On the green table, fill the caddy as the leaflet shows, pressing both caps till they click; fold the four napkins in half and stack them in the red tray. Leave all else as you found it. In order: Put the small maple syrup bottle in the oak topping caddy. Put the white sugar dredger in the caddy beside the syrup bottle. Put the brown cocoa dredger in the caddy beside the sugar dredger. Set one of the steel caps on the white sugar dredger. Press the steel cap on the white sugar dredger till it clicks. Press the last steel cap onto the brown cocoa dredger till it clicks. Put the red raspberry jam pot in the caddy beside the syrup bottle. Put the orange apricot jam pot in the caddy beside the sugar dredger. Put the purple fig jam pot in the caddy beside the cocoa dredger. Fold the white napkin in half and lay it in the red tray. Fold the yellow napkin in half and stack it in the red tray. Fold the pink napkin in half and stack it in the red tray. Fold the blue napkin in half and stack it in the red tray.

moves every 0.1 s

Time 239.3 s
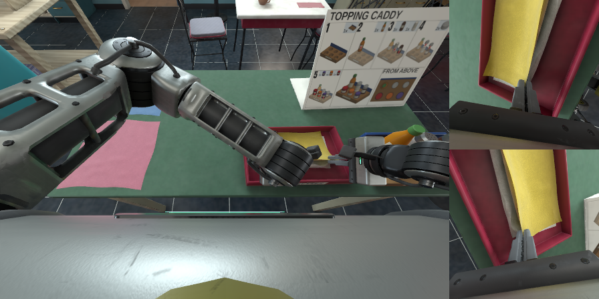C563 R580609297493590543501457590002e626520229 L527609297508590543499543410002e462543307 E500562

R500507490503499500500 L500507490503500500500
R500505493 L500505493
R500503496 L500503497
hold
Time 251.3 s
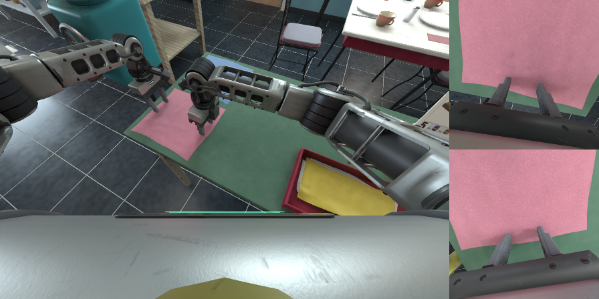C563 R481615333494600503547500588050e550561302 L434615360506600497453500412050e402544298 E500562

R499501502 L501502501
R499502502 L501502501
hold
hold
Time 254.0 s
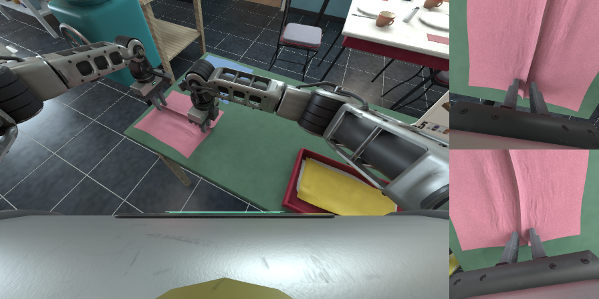C563 R480617334494600503547500588021e549561302 L435617361506600497453500412021e403545299 E500562

R501503500500500500493 L500504499500500500493
hold
hold
hold
R500503501500500500494 L499505499499500499494
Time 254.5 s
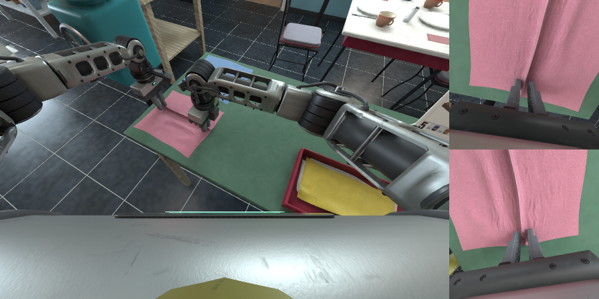C563 R480617334494600503547500588015e549561302 L435617361506600497453500412015e403545298 E500562

hold
hold
R500504500 L499504500
R500503500500501500495 L500504500500500500495
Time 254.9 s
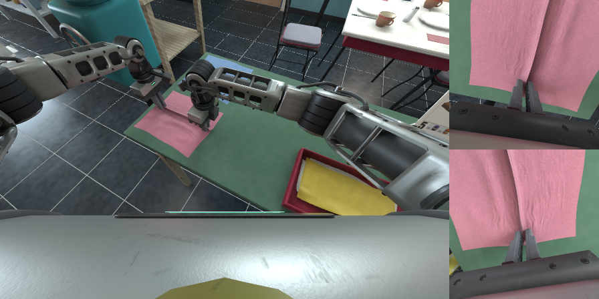C563 R480617334494600503547500588008e549561302 L435617361507600497453500412008e403545298 E500562

hold
hold
R501504500
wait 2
R501501500 L499502499
R501499500 L499499499
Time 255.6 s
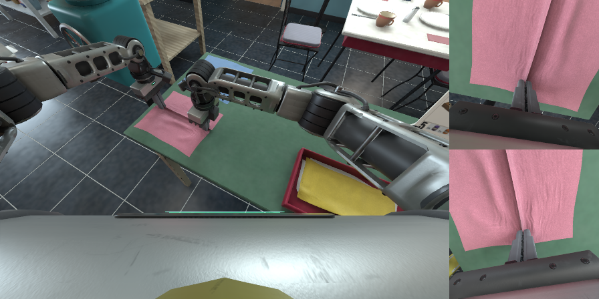C563 R480617334494600504547500588002e549561302 L435617361507600497453501412002e403545298 E500562

R500494500 L499495500
R500490500 L500490500
R500486500 L500486500
R501484500 L500484500
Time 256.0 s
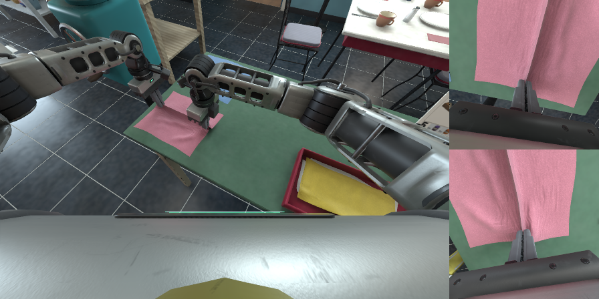C563 R480613334494600504547500588002e550560303 L435613360507600497453500412002e402544298 E500562

R500481500 L500481501
R500479500 L500478501499500501500
R500475500 L500475500
R500473500 L500473500
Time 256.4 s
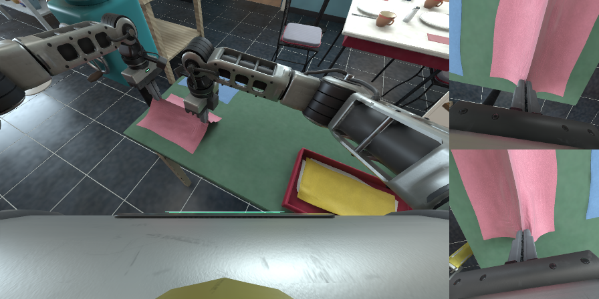C563 R480603334494600504547500588002e550556304 L435604361506600496453500412002e401539298 E500562

R500472500 L499472500
R500473500 L500472500
R500473500499499499500 L500472500
R500472500 L500472500
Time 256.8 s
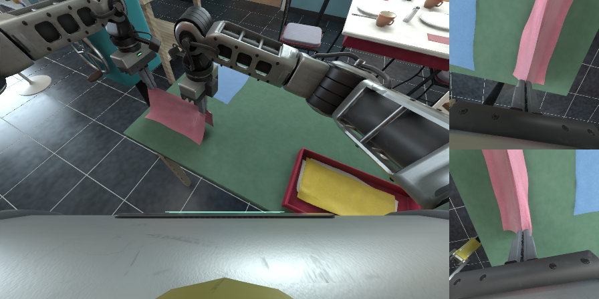C563 R480591334494600503547500588002e550550306 L435592361506600496453499412002e399534298 E500562

R500472500 L500472500
R500473500 L500473500
R500475501e500479505 L500475501
R500479500e502476505 L500478501
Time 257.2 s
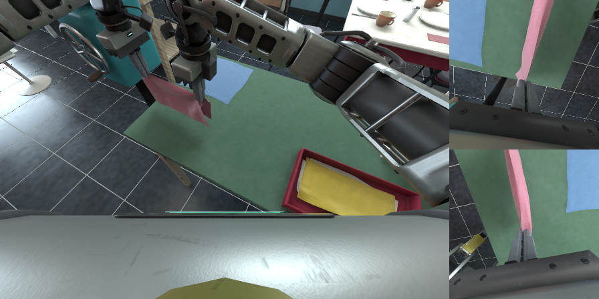C563 R480581334494600503547500588002e549542308 L435581361506600496453499412002e399529298 E500562

R500482500e501479504 L500482500
R500485500e501486502 L500485500
R500489501e500491501 L500490500
R500493500 L500492501
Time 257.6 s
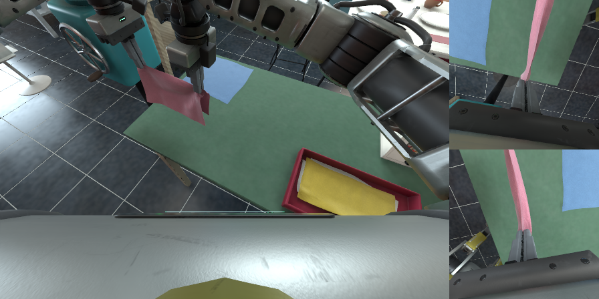C563 R480573334494600503547500588002e550536310 L435573361506600496453499412002e400526299 E500562

R500496500
L500499500
hold
hold
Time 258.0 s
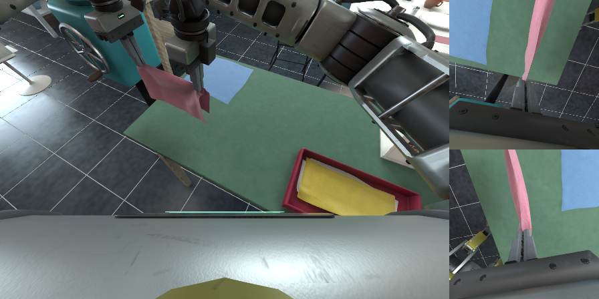C563 R480572334494600503547500588002e549535310 L435572361506600496453499412002e400526299 E500562

hold
hold
hold
hold
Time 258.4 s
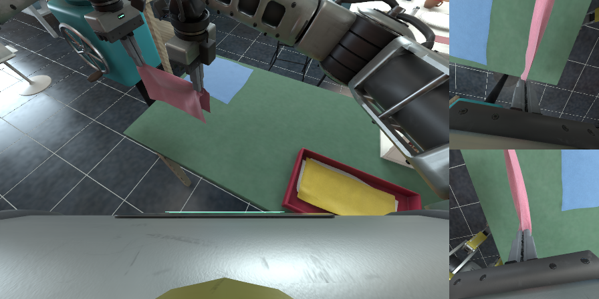C563 R480572334494600503547500588002e549535310 L435572361506600496453499412002e400526299 E500562

hold
hold
hold
hold
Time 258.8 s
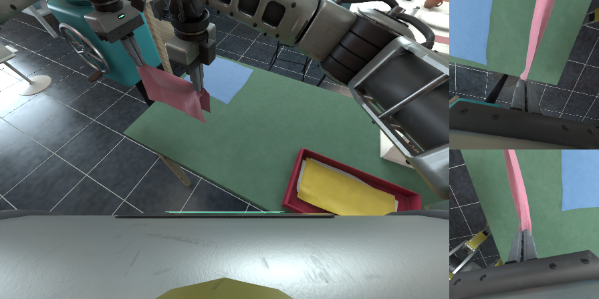C563 R480572334494600503547500589002e549535310 L435572361506600496453499412002e400526299 E500562

hold
hold
hold
hold
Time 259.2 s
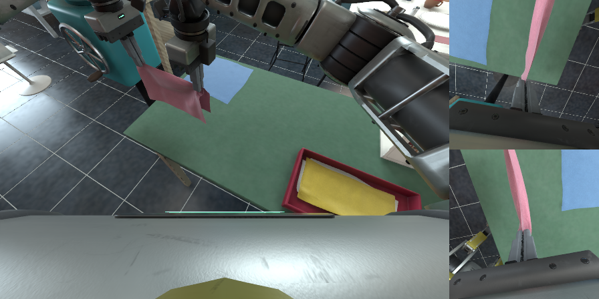C563 R480572334494600503547500589002e549535310 L435572361506600496453499412002e400526299 E500562

hold
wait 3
B500500499
B500500492
B500500479
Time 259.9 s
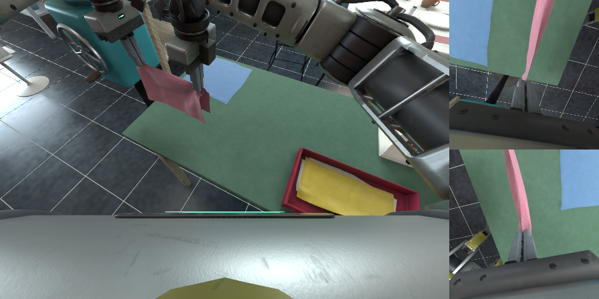C563 R480572334494600503547500588002e549535310 L435572361506600496453499412002e400526298 E500562

R501500500 L501500500 B500500464
R502500500 B500500451
R502500500500501500500 L502500501500501500500 B500500441
B500500433
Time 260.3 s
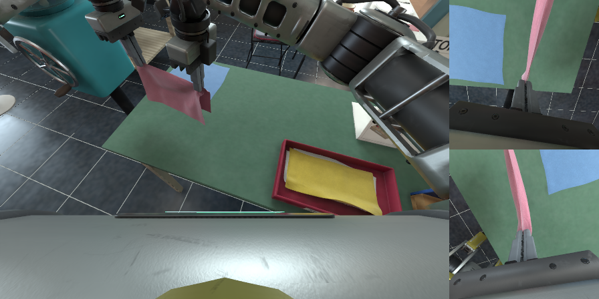C563 R481572334494600503547500588002e548535311 L435572361506600496452499412002e398526296 E500562

B500500428
B500500428
B500500431
R500500500 B500500437
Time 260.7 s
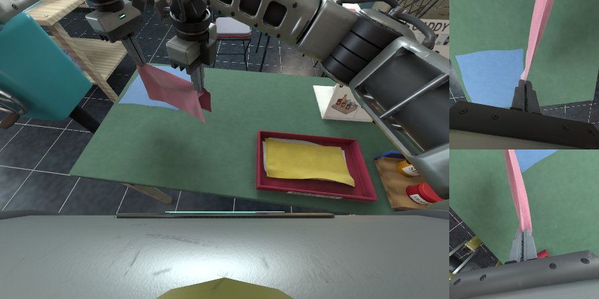C563 R481572334494600503547500588002e548535311 L435572361506600496452499412002e398526296 E500562

B500500445
B500500457
R499500500 B500500471
L498500499 B500500486
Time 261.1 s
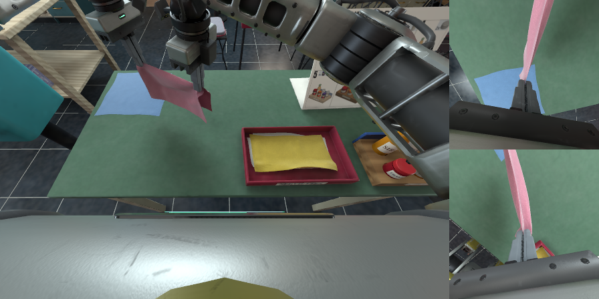C563 R480572334494600503547500588002e550535310 L435572361506600496452499412002e400526299 E500562

R498500499
hold
R500500500
L500500500
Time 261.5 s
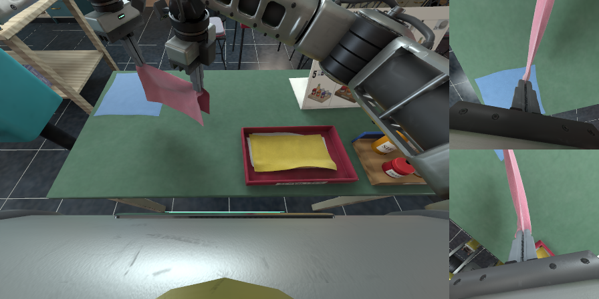C563 R480572334494600503547500588002e549535310 L435572361506600496452499412002e400526299 E500562

hold
hold
hold
hold
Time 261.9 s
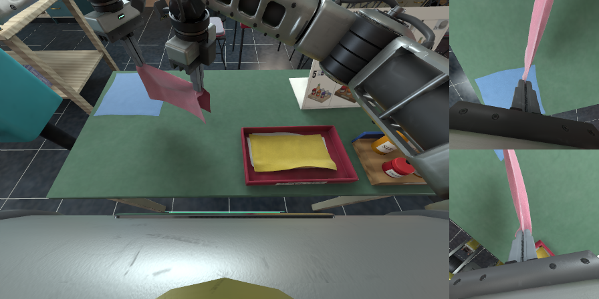C563 R480572334494600503547500588002e549535310 L435572361506600496452499412002e400526299 E500562

hold
hold
hold
hold
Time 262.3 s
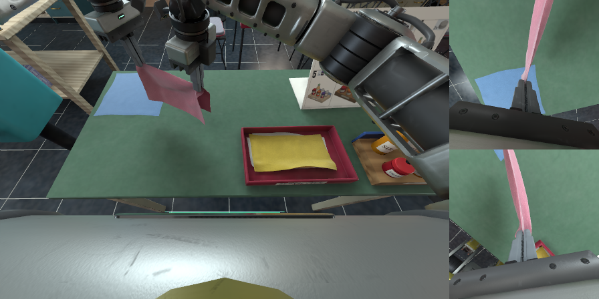C563 R480572334494600503547500588002e549535310 L435572361506600496452499412002e400526299 E500562

hold
hold
hold
hold
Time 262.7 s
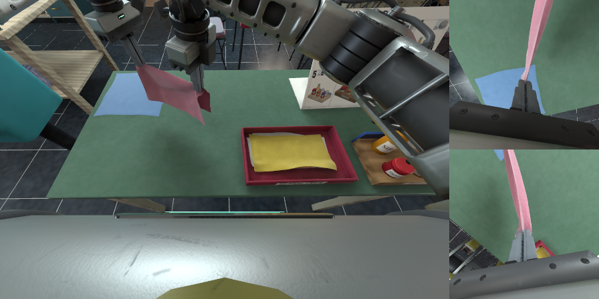C563 R480572334494600503547500588002e549535310 L435572361506600496452499412002e400526299 E500562

hold
hold
hold
hold
R503500500 L503500500
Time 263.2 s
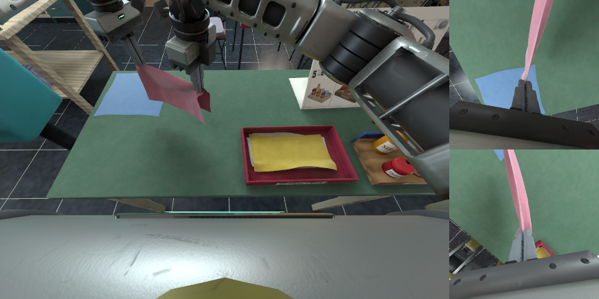C563 R480572334494600503547500588002e549535310 L435572361506600496452499412002e400526299 E500562

R507500499e509494501 L507500500
R511500499e514491501 L511500499
R515500500500499500500 L514500498501499500500
R519500500 L518500498
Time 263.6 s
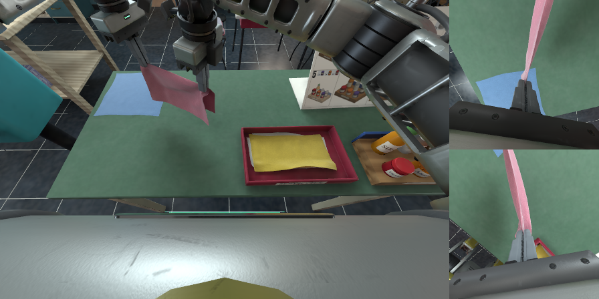C563 R484572334494600503547500588002e555533310 L438572360506600496452500412002e401526299 E500562

R523501500500499500500 L521500498500499500500
R527500501500497500500 L525500497500497500500
R530500501500496500500 L527500495500496500500
R532500502500496500500 L528499494500496500500
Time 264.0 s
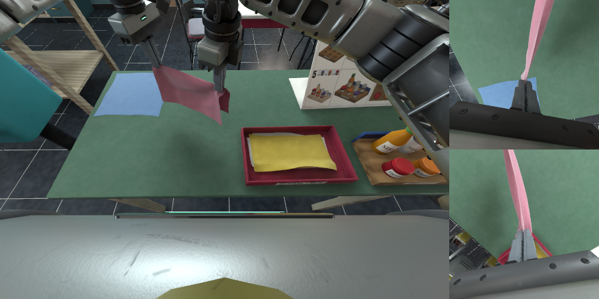C563 R496572334494600503543500590002e565534309 L449572359506600497456500410002e405526302 E500562

R533500502500495500500 L528499494500495500500
R533500503499494500500 L528500493500494500500
R532500504499494500500 L528500493500494499500
R532500504500494499500 L528500492500494499500
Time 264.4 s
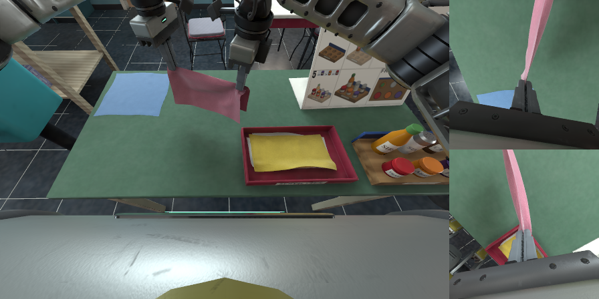C563 R510572335493600502536500593002e578535305 L462572356507600498464500407002e410527304 E500562

R533500505500494499500 L527500492500493500500
R533500505500493500500 L528500491500493500500
R532500505500493500500 L528500492500493500500
R532500505500492500500 L528500492500493500500
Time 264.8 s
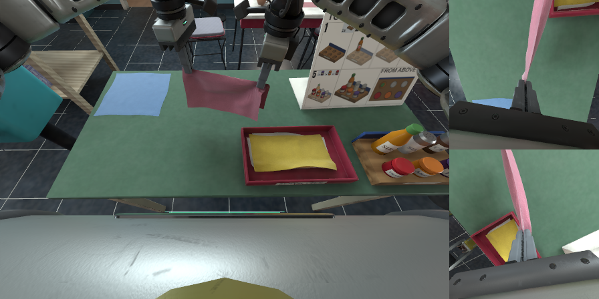C563 R524572337493600502526500596002e588535301 L474572352507600498474500403002e415527307 E500562

R532500505500492500500 L528500491500493500500
R532500505500493500500 L529500491500493500500
R531500505500493499500 L529500492500492500500
R531500505500493499500 L529500492500493500500
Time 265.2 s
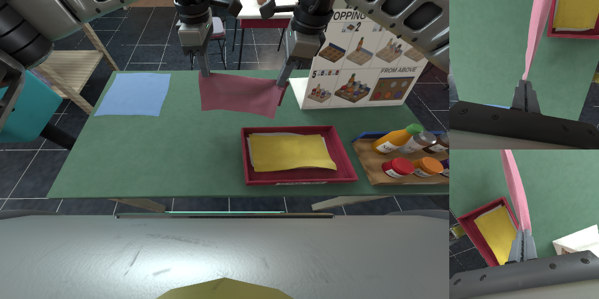C563 R538572339493600501515500599002e597534295 L486572348507600499485500401002e423526309 E500562

R531500505500494500500 L529500492500494500500
R531500505500494500500 L529500492500494500500
R531501504500494500500 L529500492500494500500
R531501503500495500500 L529500493500495500500
